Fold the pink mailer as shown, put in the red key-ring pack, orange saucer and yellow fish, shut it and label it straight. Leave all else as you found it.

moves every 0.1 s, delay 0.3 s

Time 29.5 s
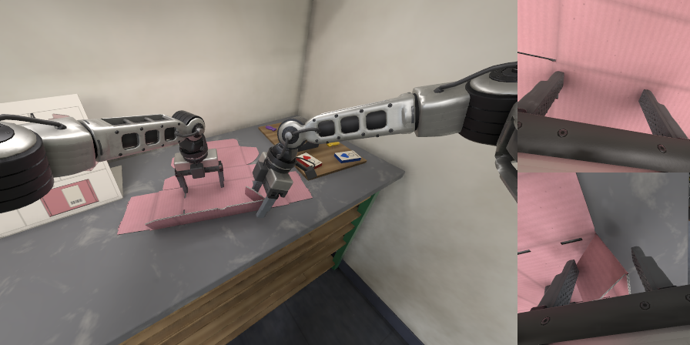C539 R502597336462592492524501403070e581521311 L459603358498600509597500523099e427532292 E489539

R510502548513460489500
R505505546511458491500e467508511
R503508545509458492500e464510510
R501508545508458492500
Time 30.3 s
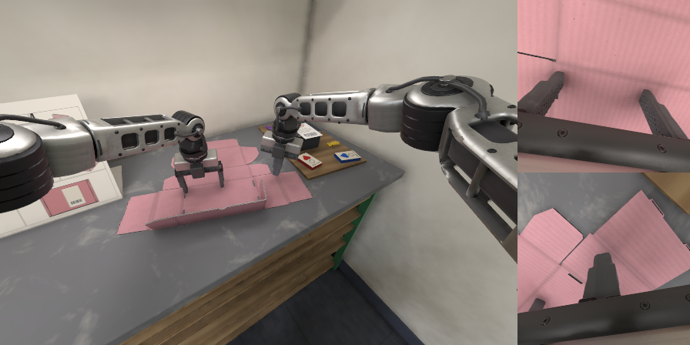C539 R515598371492600501597508475000e565526316 L458603358498600509597500523099e427532292 E489539

R496515517503484497500
R495515507502494499500
hold
R499504502
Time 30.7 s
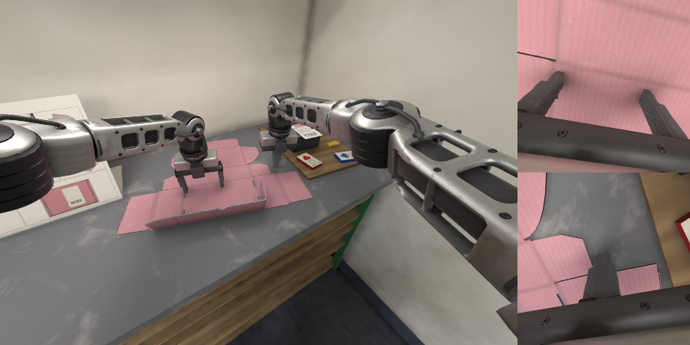C539 R516601384498600508598501521000e548535316 L458603358498600509597500523099e427532292 E489539

hold
hold
hold
R493502500
R488502498
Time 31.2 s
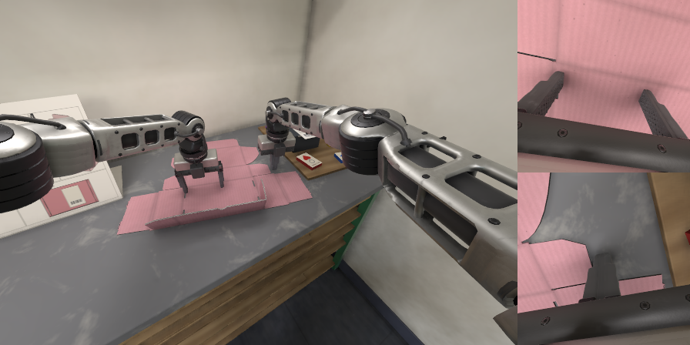C539 R515604385498600509597500524000e545537316 L458603358498600509597500523099e427532292 E489539

R490502498
R494501499
R494497499
R494493499
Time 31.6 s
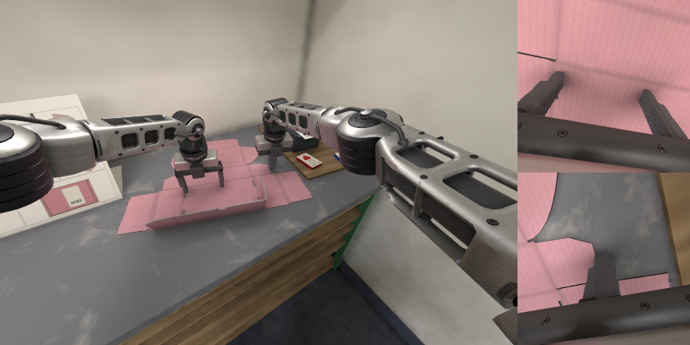C539 R513604385498600510597500524000e544537316 L458603358498600509597500523099e427532292 E489539

R493489499
R491487498
R488484498500499501500
R485484497502499502500
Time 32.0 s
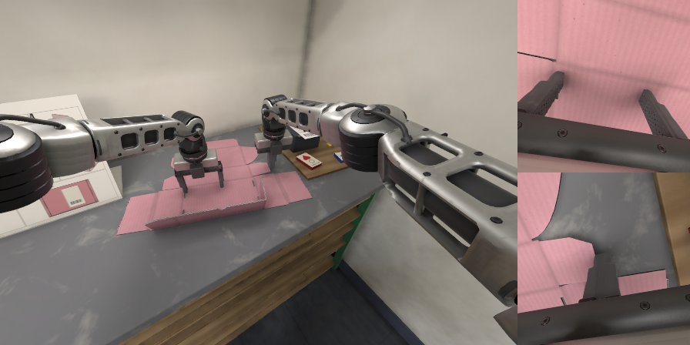C539 R512601384499599510597499523000e544536316 L458603358498600509597500523099e427532292 E489539

R482485496502499504500
R480488496502500505500
R477493495501500507500
R475498494501500509500
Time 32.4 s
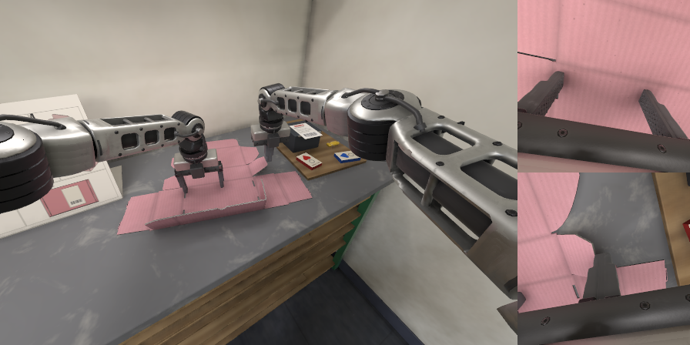C539 R509593384498599513597499524000e546531316 L458603358498600509597500523099e427532292 E489539

R473506494501500511500
R473510495501500511500 L499519498499501500500
R475512496501501512500
R476514496502501512500
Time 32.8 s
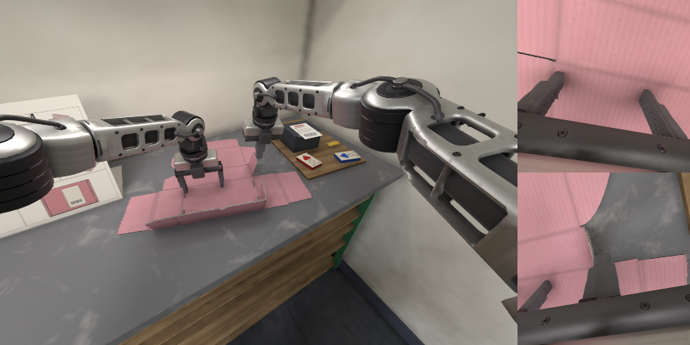C539 R500589381487598516597509524000e550527316 L458603358498600509597500523099e427532292 E489539

R480518497502501512500
R483520498501501511500e507510501
R486520503500501508500
R488518507499500504500 L499517498
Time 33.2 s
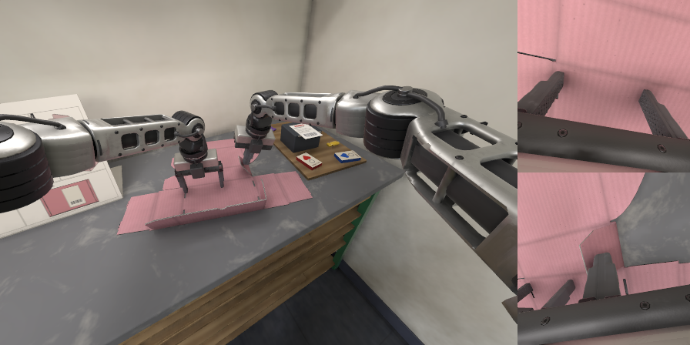C539 R489594378471594519594525523000e553530317 L458603358498600509597500523099e427532292 E489539

R492512506 L499506498
R497504504 L498492496499500500471
R499492502 L496470485501495497500
R501481497501500499500 L494450473502488494500
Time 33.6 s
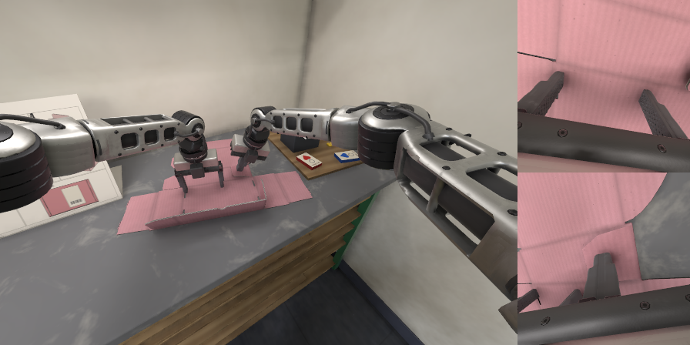C539 R484601379462590519591534523000e552536316 L458603358498600509597500523099e427532291 E489539

R506472482502500494500 L492449462501481491500
R512473467503500488540 L491457458498474490500
R512485463501500484540 L490473454494467488500e460479469
R509500468498499481540 L490488451491461487500e462489468
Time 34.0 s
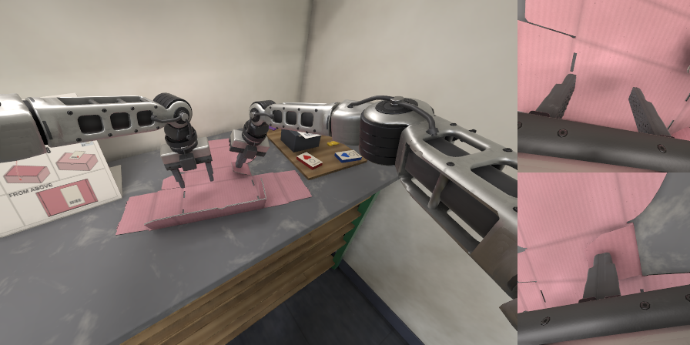C539 R484595378463591519592532523000e552534316 L457589350503599510594494534070e417523287 E489539

R504517476496499479540 L489497450489458487500e462497466
R500528483497499480540 L490498450489458487500e463499462
R499528491498500487538 L490498451489458486500
R499521497499500495500 L490500452489458486500
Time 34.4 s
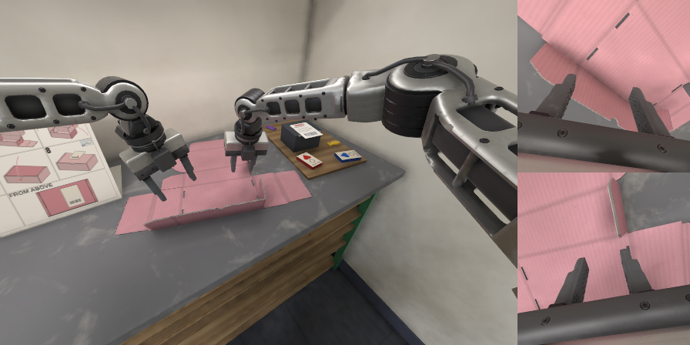C539 R488590365482596520596513524042e556520315 L453579333514599508569485571070e400514274 E489539

R500516500 L491507455489460487500
R500515500500500500500 L492518459490464489500
R500515500 L495538474494477493500e486517476
R500520500 L498554491497491497500e496517498
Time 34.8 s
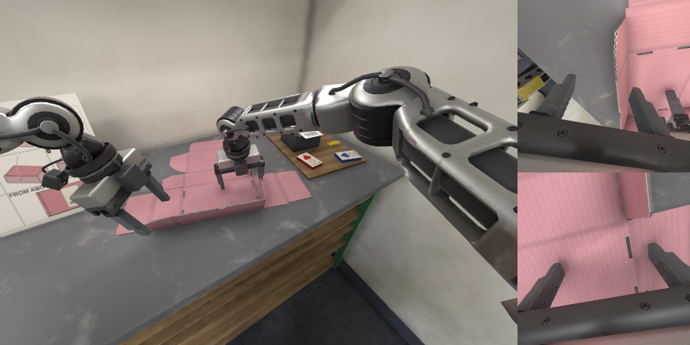C539 R488601360502599517597494524109e545524315 L449579309532595507504491600070e384515256 E489539

R501521500 L500541500
L499517502
hold
R501519500
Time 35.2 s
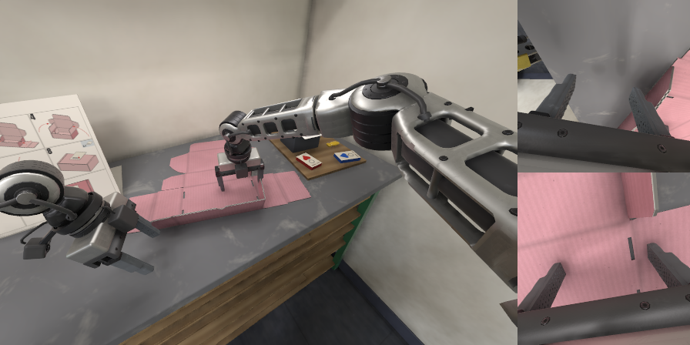C539 R487603361498599517597498524108e545526316 L447596300538592510476500597070e377522246 E489539

hold
hold
L499501503
L498502504
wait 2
